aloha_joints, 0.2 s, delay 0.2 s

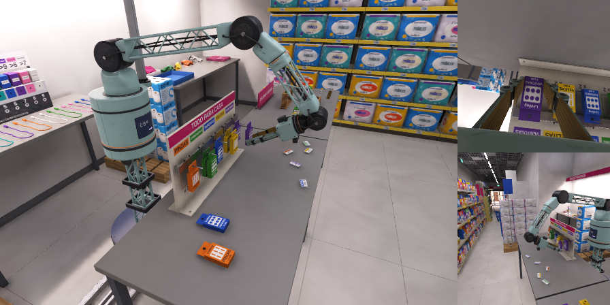R joints -9 77 65 9 99 6, 691 155 968, -88 1 -48, -1 -100 0, 54. Torso joints 340. Base. Camera 1068 -980 1574, -36 79 -50, 91 41 -1
[-0.157, 1.340, 1.134, 0.149, 1.728, 0.105, 0.31, 0.340, 0.000, 0.000, 0.000]

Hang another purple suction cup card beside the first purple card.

[-0.160, 1.344, 1.138, 0.147, 1.735, 0.104, 0.30, 0.340, 0.000, 0.000, 0.000]
